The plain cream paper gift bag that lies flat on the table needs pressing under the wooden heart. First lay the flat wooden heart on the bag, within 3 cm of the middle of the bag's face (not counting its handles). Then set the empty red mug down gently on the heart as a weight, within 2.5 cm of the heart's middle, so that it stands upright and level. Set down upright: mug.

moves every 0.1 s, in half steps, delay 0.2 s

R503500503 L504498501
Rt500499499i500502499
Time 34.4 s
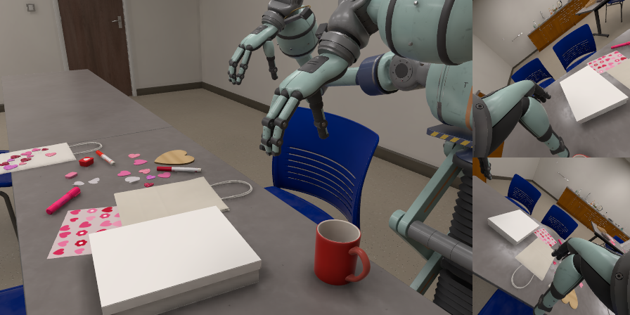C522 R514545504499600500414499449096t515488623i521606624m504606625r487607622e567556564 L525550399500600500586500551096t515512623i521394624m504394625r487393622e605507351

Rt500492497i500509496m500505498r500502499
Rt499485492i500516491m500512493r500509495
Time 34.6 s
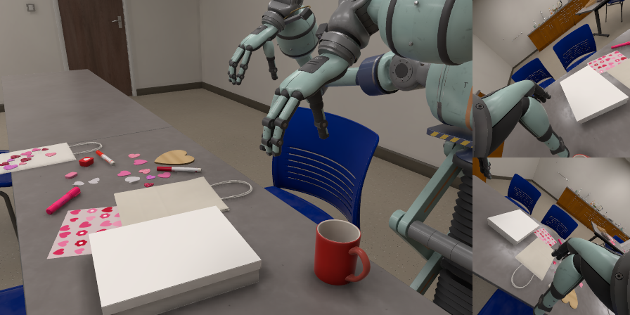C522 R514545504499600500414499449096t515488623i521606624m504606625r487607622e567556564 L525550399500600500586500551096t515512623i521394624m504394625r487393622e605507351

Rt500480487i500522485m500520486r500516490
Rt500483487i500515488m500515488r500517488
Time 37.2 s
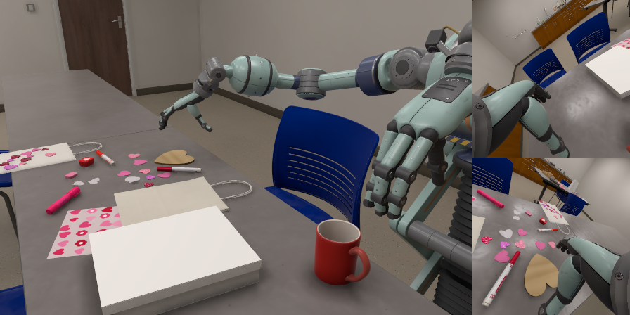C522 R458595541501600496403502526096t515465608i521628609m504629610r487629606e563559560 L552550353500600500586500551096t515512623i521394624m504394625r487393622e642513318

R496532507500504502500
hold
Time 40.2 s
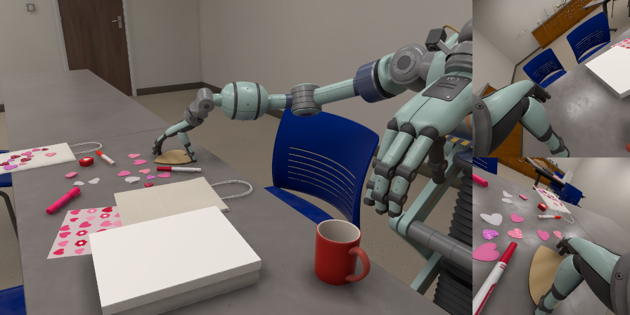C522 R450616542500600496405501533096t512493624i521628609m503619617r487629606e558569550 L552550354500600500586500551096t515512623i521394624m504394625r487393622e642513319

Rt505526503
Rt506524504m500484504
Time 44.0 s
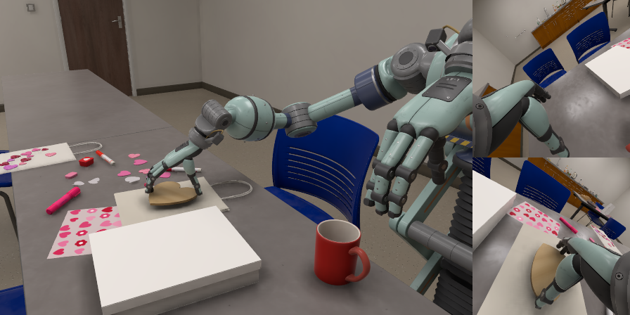C522 R464613470502600496401501489096t516499625i521628609m502623616r487629606e550581531 L552550354500600500586500551096t515512623i521394624m504394625r487393622e642513319

hold
hold
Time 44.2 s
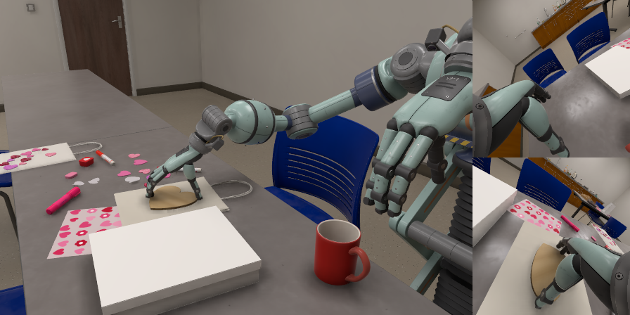C522 R464614470501600496401501490096t516499625i521628609m502623616r487629606e550581531 L552550354500600500586500551096t515512623i521394624m504394625r487393622e642513319

hold
R501500502t504514502m501487503
R501494502t501505501m500496501
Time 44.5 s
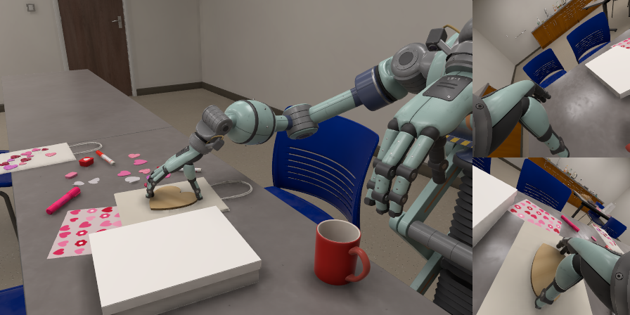C522 R464614470501600496401501490096t516499625i521628609m502623616r487629606e550581531 L552550354500600500586500551096t515512623i521394624m504394625r487393622e642513319

Rt499500500m500501500
R503496503t498499500i500501499m500501500r500501499
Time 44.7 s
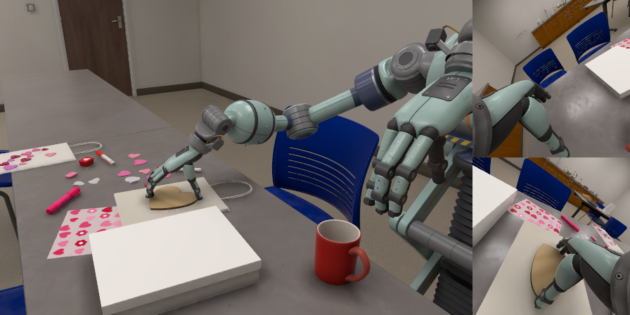C522 R464614470502600496401501490096t519499625i521628609m501623616r487629606e550581530 L552550354500600500586500551096t515512623i521394624m504394625r487393622e642513319

R503496503t498499500i500502499m500501499r500502498
R503492503t499498499i500502498m500501498
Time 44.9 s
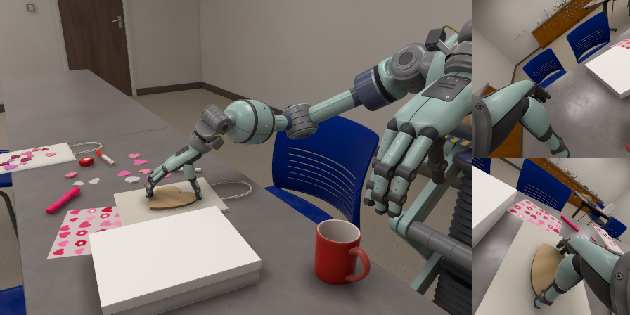C522 R464614470502600496401501490096t517499625i521628609m501624616r487629606e550581531 L552550354500600500586500551096t515512623i521394624m504394625r487393622e642513319

R504476501t499492498i500502498m501502497
R509458498t499483493m502505495
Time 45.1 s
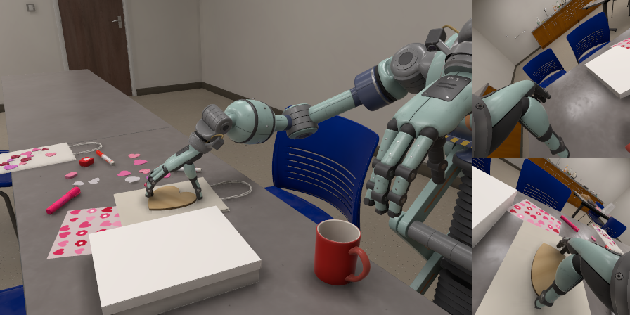C522 R464613470501600496401501490096t516498625i521629608m501625615r487630605e550581531 L552550354500600500586500551096t515512623i521394624m504394625r487393622e642513319

R524440485500494500500t499478490m502506494
R542432469500488500500t497480489
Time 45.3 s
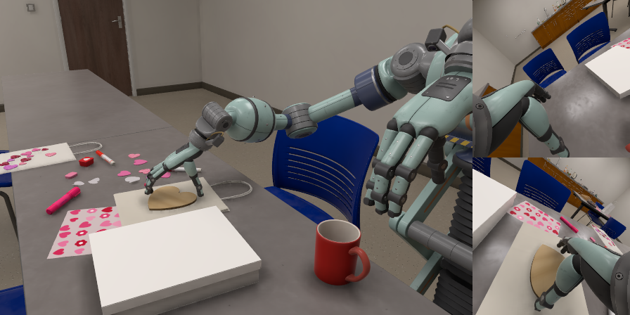C522 R464611470501600496401501490096t516494624i521630607m502626613r487631604e550581531 L552550354500600500586500551096t515512623i521394624m504394625r487393622e642513319

R561434453500482500500t500487492i500499500m501501498
R569444443500480502500m500498501
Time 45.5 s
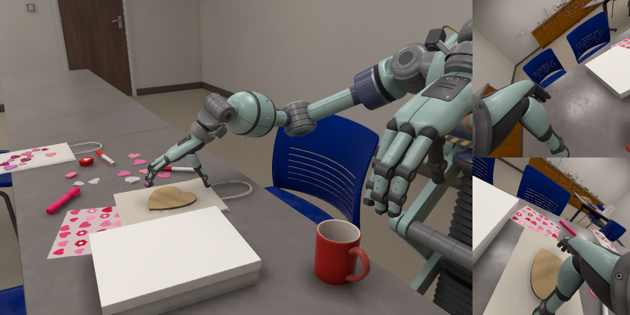C522 R467604468501600496401501487096t515479618i521630607m503630609r487631604e549579531 L552550354500600500586500551096t515512623i521394624m504394625r487393622e642513319

R575460436500478502500t501498499m500497502
R580472433500476500500m500497503
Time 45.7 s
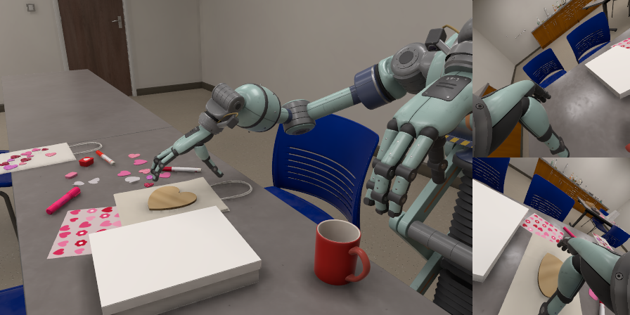C522 R473598463501600496402500480096t514471612i521630607m504630608r487631604e548578531 L552550354500600500586500551096t515512623i521394624m504394625r487393622e642513319

R583478432500474500500t500499500m500497503
R583478430500474500500e487508462
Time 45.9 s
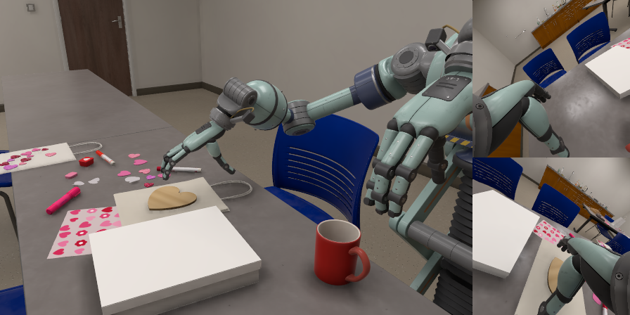C522 R481594456500600497404499473096t515470612i521629607m504628610r487631604e548578530 L552550354500600500586500551096t515512623i521394624m504394625r487393622e642513319

R583480430500474500500m500497502
R583480432500476500500
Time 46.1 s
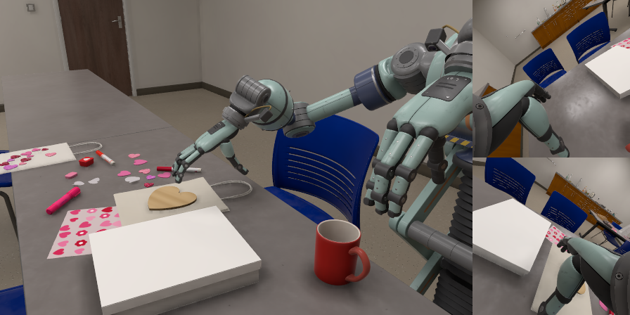C522 R490592449500600497407499464096t515469612i521629607m504627612r487631604e548579528 L552550354500600500586500551096t515512623i521394624m504394625r487393622e642513319

R583482432500476500500i500500501
R583480432500476500500i500499502r500499501
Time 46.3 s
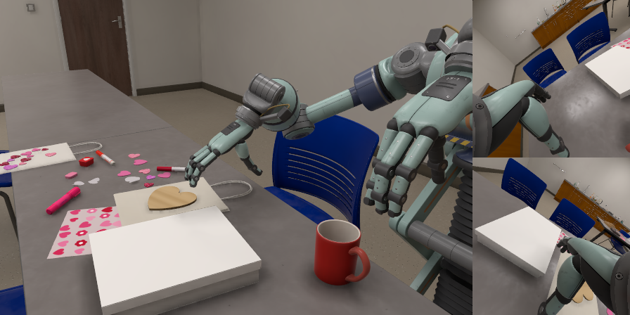C522 R498590441500600497411499455096t515469612i521629607m504625613r487631604e547579526 L552550354500600500586500551096t515512623i521394624m504394625r487393622e642513319

R583480432500474500500i500498502
R583482432500474502500i500497502r500498502
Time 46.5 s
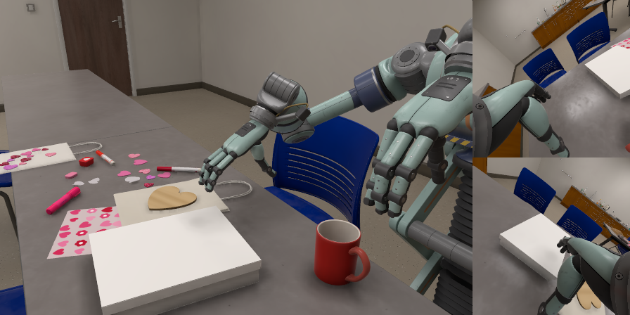C522 R509588432500600497416498446096t515469612i521629608m504624613r487631604e545581518 L552550354500600500586500551096t515512623i521394624m504394625r487393622e642513319

R583486432500476502500i500497502r500497502
R583488430500476500500i500497502r500497503
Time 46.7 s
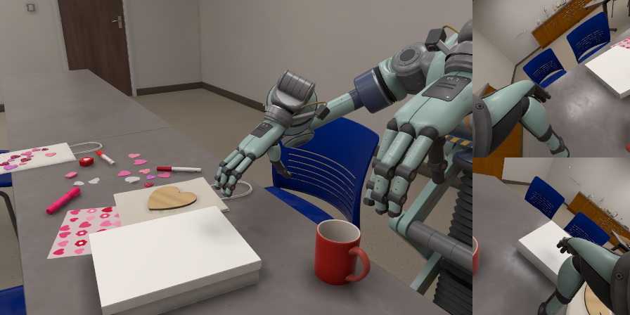C522 R515586427500600498420498440096t515469612i521628609m504624613r487630605e544582516 L552550354500600500586500551096t515512623i521394624m504394625r487393622e642513319

R583492432500474500500i500497503r500497503
R585496430500474500500r500497502
